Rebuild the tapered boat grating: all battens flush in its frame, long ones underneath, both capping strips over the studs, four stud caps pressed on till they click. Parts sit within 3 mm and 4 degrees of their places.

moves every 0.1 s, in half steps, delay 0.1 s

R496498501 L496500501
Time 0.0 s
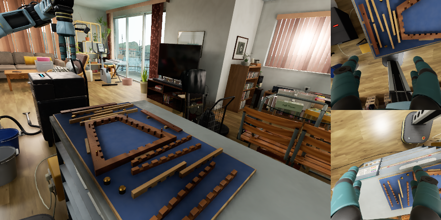C521 R450518278500600500455500589112t519434631i519566631m481566631r481434631e376467256 L397519435500600500545500411112t519566631i519434631m481434631r481566631e337477481

B500499503
B499497511
B499494521
B499490532
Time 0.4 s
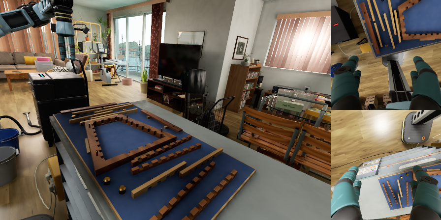C521 R452518281500600500452500588112t519434631i519566631m481566631r481434631e380467257 L394519436500600500548500412112t519566631i519434631m481434631r481566631e333477480

B498487542
B497485551
B498482558
B498480565
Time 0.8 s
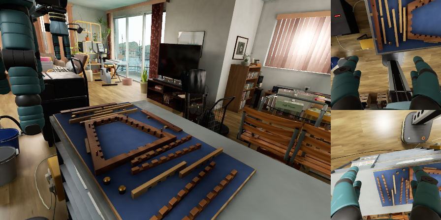C521 R465518295500600500440500580112t519434631i519566631m481566631r481434631e397467260 L384519439500600500560500420112t519566631i519434631m481434631r481566631e318477474

B497479571
B497478575
B497476577
B497476578
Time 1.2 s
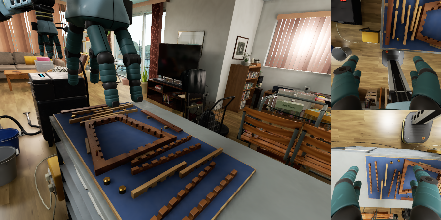C521 R478518315500600500425500566112t519434631i519566631m481566631r481434631e416467266 L371519441500600500575500434112t519566631i519434631m481434631r481566631e301477464

B498477577
B498477575
B497478572
B497480567
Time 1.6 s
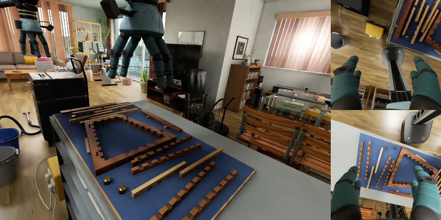C521 R490518346500600500411500545112t519434631i519566631m481566631r481434631e444467284 L353519439500600500589500455112t519566631i519434631m481434631r481566631e278477441

B498482561
B498484553
B498487544
B498489535
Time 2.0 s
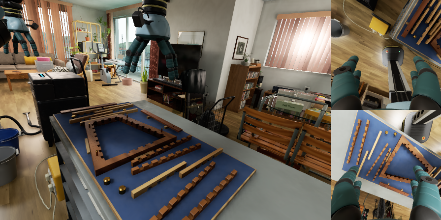C521 R492518364500600500405500531112t519434631i519566631m481566631r481434631e455467295 L343519436500600500595500469112t519566631i519434631m481434631r481566631e269477428

B499492525
B499496514
hold
hold
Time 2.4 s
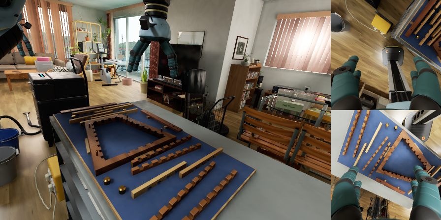C521 R493518372500600500403500525112t519434631i519566631m481566631r481434631e461467302 L339519434500600500597500475112t519566631i519434631m481434631r481566631e265477420

hold
hold
hold
R501502496t500509500i500491500m500491500r500509500
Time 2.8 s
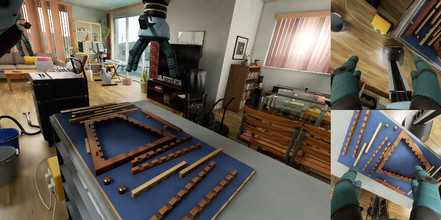C521 R492518372500600500403500525112t519434631i519566631m481566631r481434631e461467302 L339519434500600500597500475112t519566631i519434631m481434631r481566631e265477420

R502506491500502500500t500512500i500488500m500488500r500512500
R506512486500504500500t500511500i500489500m500489500r500511500
R511516480500506500500t500511499i500490499m500490499r500510499
R520522474500508500500t500511500i500489500m500489500r500511500
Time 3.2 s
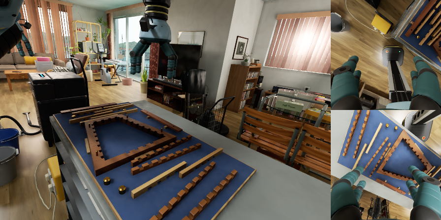C521 R493519371500600500403500526091t519446631i519554632m481554632r481446632e461467302 L339519434500600500597500475112t519566631i519434631m481434631r481566631e265477420

R524528468500510500500t500511500i500489500m500489500r500511500
R529534463499512498500t500512500i500488500m500488500r500512500
R532538458499514498500t500512500i500489500m500489500r500511500
R533542456499514498500t500512500i500489500m500489500r500511500
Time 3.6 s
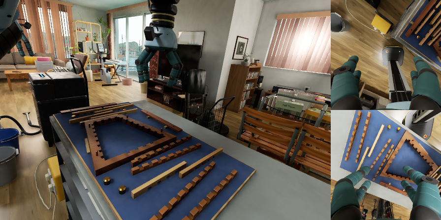C521 R499525365500600500406500533060t519463631i519540631m481540631r481460631e460468299 L339519434500600500597500475112t519566631i519434631m481434631r481566631e265477420

R535546455500516500500t500512500i500489500m500489500r500511500
R535552455500516500500t500512500i500488500m500488500r500512500
R535554455499516498500t500512500i500488500m500488500r500512500
R535556455499514498500t500506500i500487500m500487500r500513500
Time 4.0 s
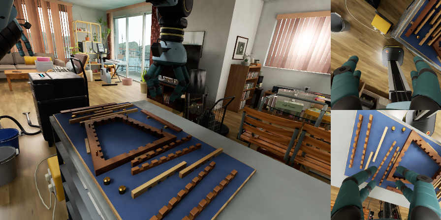C521 R504533359499600500408499540036t519476631i519528632m481528632r481472632e459469298 L339519434500600500597500475112t519566631i519434631m481434631r481566631e265477420

R533558456499514498500t500505500i500494500m500494500r500506500
R533560456499514498500i500494500m500494500r500506500
R535562455499514498500t500508497i500489496m500489496r500511496
R535562455499514498500t500501499i500498499m500498499r500502499
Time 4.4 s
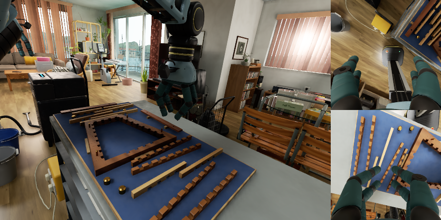C521 R512544350500600500413500549017t519484631i519517631m481517631r481483631e460471297 L339519434500600500597500475112t519566631i519434631m481434631r481566631e265477420

R535562455499516498500t500499500i500499500m500499500r500501500
R533560456499516498500r500498501
R535560455499516498500t500499501i500501501m500501501r500499501
R535558455499514498500
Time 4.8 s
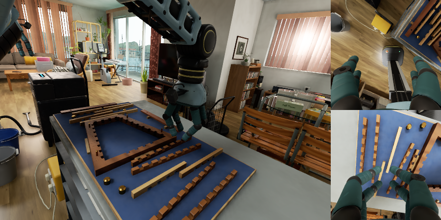C521 R517554344500600500417500555016t519483631i519516631m481516631r481484631e462473297 L339519434500600500597500475112t519566631i519434631m481434631r481566631e265477420

R535558455500514500500e518530505
R535554455499514498500e518530505
R534552457499514498500
R534548457499514498500
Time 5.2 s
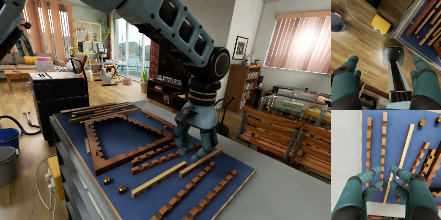C521 R524564337499600500422499562017t519483631i519516631m481516631r481483631e465477298 L339519434500600500597500475112t519566631i519434631m481434631r481566631e265477420

R534544457499514498500
R532538458499514498500
R531534460499514498500
R526528466499512498500
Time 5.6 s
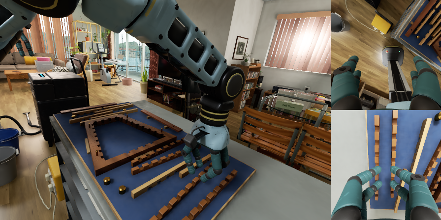C521 R530572329499600500428499569017t519483631i519516631m481516631r481483631e468483301 L339519434500600500597500475112t519566631i519434631m481434631r481566631e265477420

R520522474499510498500
R513516480
R508512485499504498500
R504508491
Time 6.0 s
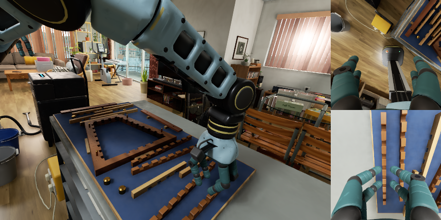C521 R534576326500600500431500572017t519483631i519516631m481516631r481483631e470485302 L339519434500600500597500475112t519566631i519434631m481434631r481566631e265477420

hold
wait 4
R498496499
R495496497
hold
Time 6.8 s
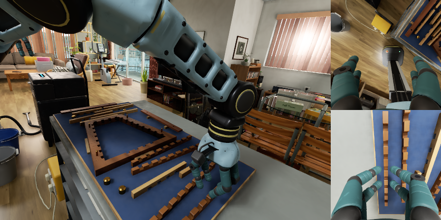C521 R534576325500600500431500573017t519483631i519516631m481516631r481483631e470486302 L339519434500600500597500475112t519566631i519434631m481434631r481566631e265477420

hold
hold
hold
R498504499
R498514499
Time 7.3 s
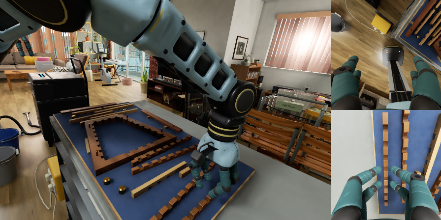C521 R534576325500600500431500573017t519483631i519516631m481516631r481483631e470486302 L339519434500600500597500475112t519566631i519434631m481434631r481566631e265477420

R498526499
R499536498
R499542498
R498542499500500500500
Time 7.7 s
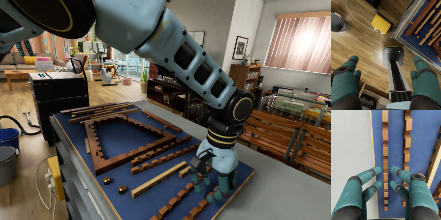C521 R534582325500600500431500573017t519483631i519516631m481516631r481483631e471488304 L339519434500600500597500475112t519566631i519434631m481434631r481566631e265477420

R498536499
R498528499
hold
R498506499
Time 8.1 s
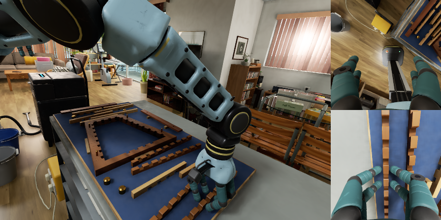C521 R534587325500600500431500573017t519483631i519516631m481516631r481483631e472490305 L339519434500600500597500475112t519566631i519434631m481434631r481566631e265477420

hold
hold
Rt500505500i500495500m500495500r500505500
hold
Rt500505500i500495500m500495500r500505500
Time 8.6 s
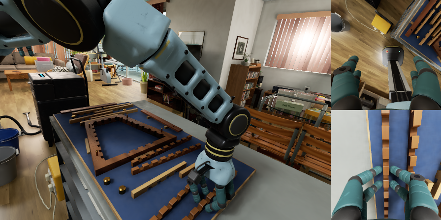C521 R534588325500600500431500573011t519487631i519514631m481514631r481486631e473491305 L339519434500600500597500475112t519566631i519434631m481434631r481566631e265477420

Rr500505500
Rt500504498i500494497m500494497r500506497
Rt500511495i500483492m500483492r500516492
Rt500517491i500473485m500474485r500525485
Rt500518490i500472484m500472484r500527484
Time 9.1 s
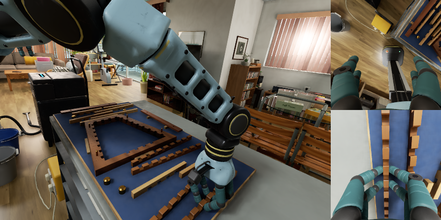C521 R534588325500600500431500573007t519489631i519512631m481512631r481489631e473491305 L339519434500600500597500475112t519566631i519434631m481434631r481566631e265477420

R498492499t500517491r500526485
R498482499
R496468499t500516492
R496454499
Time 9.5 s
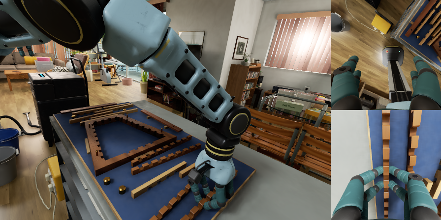C521 R534586325500600500431500573006t519490630i519512631m481511630r481489630e472489305 L339519434500600500597500475112t519566631i519434631m481434631r481566631e265477420

R490444509500494500500e486480481
R478442527501484502500
R461450548501474502500
R446464569501462502500
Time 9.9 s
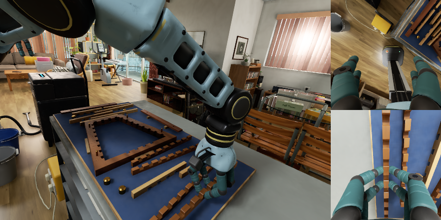C521 R532578328500600500428500569006t519490630i519512631m481511630r481489630e469485301 L339519434500600500597500475112t519566631i519434631m481434631r481566631e265477420

R437480582500456500500
R431490588502452499500
R429496590502450501500
R429498590502450501500
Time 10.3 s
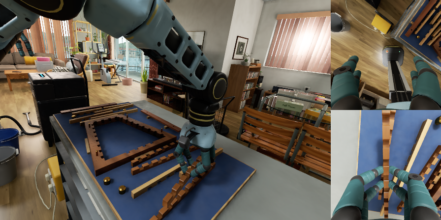C521 R523574339500600500415500552006t519490630i519512631m481511630r481489630e468482301 L339519434500600500597500475112t519566631i519434631m481434631r481566631e265477420

R429498590501450502500
R429498590501450502500e512514513
R429498590501450502500
R429496590502450501500
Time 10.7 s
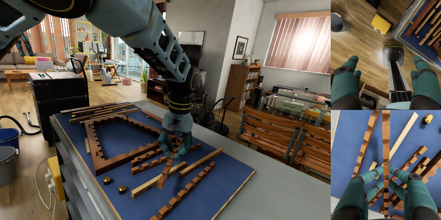C521 R512574354499600500403500525006t519490630i519512631m481511630r481489630e469482303 L339519434500600500597500475112t519566631i519434631m481434631r481566631e265477420

R430496592502450501500
R429498590502450501500
R429498590500450500500
R429498590500452500500
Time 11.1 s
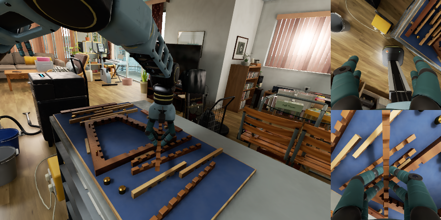C521 R499574372499600500400499492006t519490630i519512631m481511630r481489630e473487309 L339519434500600500597500475112t519566631i519434631m481434631r481566631e265477420

R429498590501452502500
R429498590502450501500
R429498590502450501500
R429498590502450499500
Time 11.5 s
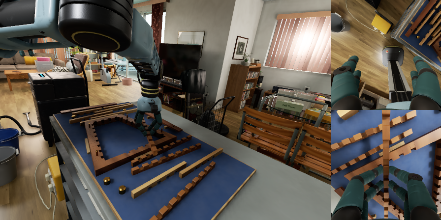C521 R487574387498600499407498464006t519490630i519512631m481511630r481489630e478496317 L339519434500600500597500475112t519566631i519434631m481434631r481566631e265477420

R433498587502452499500
R437498582500456500500
R449502564500466500500
R466510541501478502500
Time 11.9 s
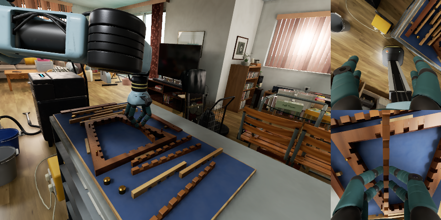C521 R477574400499600499418498442006t519490630i519512631m481511630r481489630e480504326 L339519434500600500597500475112t519566631i519434631m481434631r481566631e265477420

R481518522502488501500
R491526507
R494528502
R498524499
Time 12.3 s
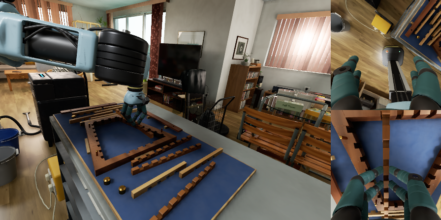C521 R473577406498600499425498434006t519490630i519512631m481511630r481489630e480509331 L339519434500600500597500475112t519566631i519434631m481434631r481566631e265477419

R498516499
hold
hold
R498500499
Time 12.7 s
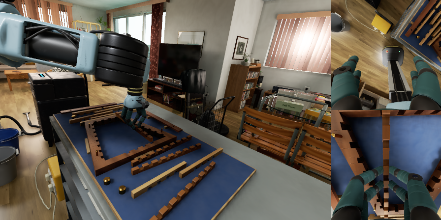C521 R473581406498600499425498434006t519490630i519512631m481511630r481489630e480510331 L339519434500600500597500475112t519566631i519434631m481434631r481566631e265477419

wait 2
R499500498500498500500t500515493i500472483
R499504498500496500500
R499506498502494499500
R498506499
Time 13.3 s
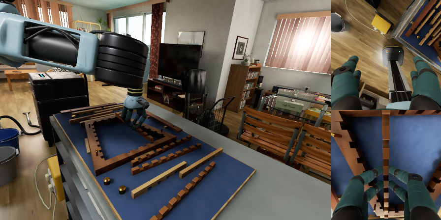C521 R473581406498600499426498433005t519490630i519511630m481511630r481489630e480511331 L339519434500600500597500475112t519566631i519434631m481434631r481566631e265477419

R497504497
R497504497
R498506499
R498508499
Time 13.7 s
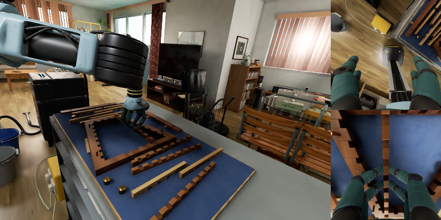C521 R473583406498600500427498432005t519490630i519511630m481511630r481489630e480511331 L339519434500600500597500475112t519566631i519434631m481434631r481566631e265477419

R498510499
R498512499
R499512498
R499512498
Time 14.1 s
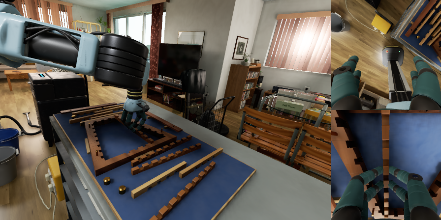C521 R473584406498600500427498432005t519490630i519511630m481511630r481489630e479511332 L339519434500600500597500475112t519566631i519434631m481434631r481566631e265477419

R498510499
R498510499
R498508499
hold
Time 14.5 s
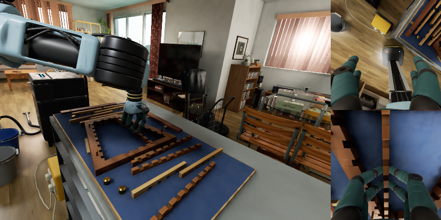C521 R473587406498600500427498432005t519490630i519511630m481511630r481489630e479512332 L339519434500600500597500475112t519566631i519434631m481434631r481566631e265477419

hold
Rt500512495i500478489m500479489r500520490
Rt500504498i500492497m500492497r500507497
Rt500499500i500501500m500501500r500499500
Rt500497500i500503500m500503500r500497500
R499498498
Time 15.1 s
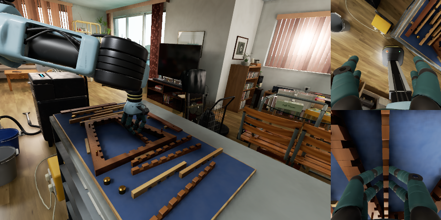C521 R473587406498600500427499432008t519488630i519512631m481512631r481488631e479512332 L339519434500600500597500475112t519566631i519434631m481434631r481566631e265477420

R499496498t500499500
R498486499
R498476499m500501500
R499464498t500499500i500501500r500499500
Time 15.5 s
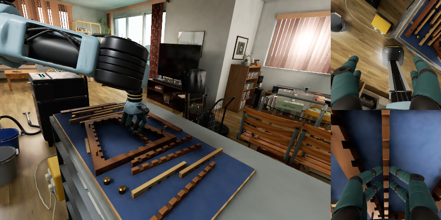C521 R473586406498600500427498432012t519486630i519514631m481514631r481486630e479512332 L339519434500600500597500475112t519566631i519434631m481434631r481566631e265477420

R502454493500502500500m500501500r500498500
R511450478498510501500t500498500i500502500m500501500
R520454461498522501500
R534466443500532500500m500501500
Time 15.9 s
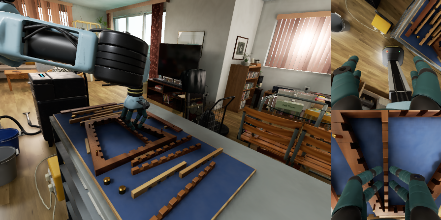C521 R474580405498600500426499433014t519485630i519515631m481515631r481485631e480509330 L339519434500600500597500475112t519566631i519434631m481434631r481566631e265477420

R542480428500540500500
R548490418500546500500t500499501
R551494415500548500500
R551496415500548500500e480448443
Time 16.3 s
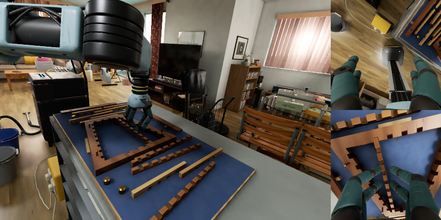C521 R480576394498600500413499450016t519484631i519516631m481516631r481484631e479499320 L339519434500600500597500475112t519566631i519434631m481434631r481566631e265477419

R551498415499548498500e477454448
R551498415500548500500e475454455
R551500413498548499500e474454459
R551498413498548499500e475460463
